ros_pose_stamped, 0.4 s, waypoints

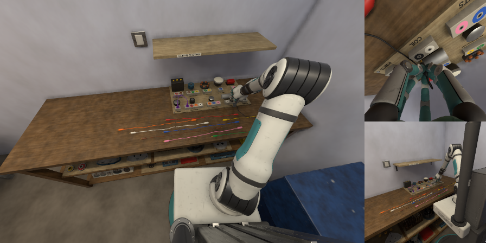R 693 -226 86, 57 0 -82, 82 9 57, 7, tips 0 -12 144, 11 -4 149, 7 9 146, -7 9 146, -11 -4 149. Base. Camera 15 183 723, 58 -2 -81, -3 -100 0
pose: {position: {x: 0.6930, y: -0.2259, z: 0.0855}, orientation: {x: 0.642, y: 0.705, z: 0.203, w: 0.222}}
gripper: {position: 0.0075}
thumb: {thumb_x: 0.0000, thumb_y: -0.0124, thumb_z: 0.1439}
index: {index_x: 0.0108, index_y: -0.0037, index_z: 0.1486}
middle: {middle_x: 0.0071, middle_y: 0.0089, middle_z: 0.1464}
ring: {ring_x: -0.0070, ring_y: 0.0090, ring_z: 0.1461}
little: {little_x: -0.0107, little_y: -0.0040, little_z: 0.1486}
base: {forward: 0.0000, left: 0.0000, turn_left: 0.000}

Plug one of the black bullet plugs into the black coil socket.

pose: {position: {x: 0.6922, y: -0.2305, z: 0.0775}, orientation: {x: 0.642, y: 0.698, z: 0.234, w: 0.214}}
gripper: {position: 0.0000}
thumb: {thumb_x: 0.0000, thumb_y: 0.0036, thumb_z: 0.1329}
index: {index_x: -0.0212, index_y: 0.0023, index_z: 0.1246}
middle: {middle_x: -0.0019, middle_y: -0.0081, middle_z: 0.1344}
ring: {ring_x: 0.0031, ring_y: -0.0061, ring_z: 0.1351}
little: {little_x: 0.0215, little_y: 0.0011, little_z: 0.1245}
base: {forward: 0.0000, left: 0.0002, turn_left: 0.000}
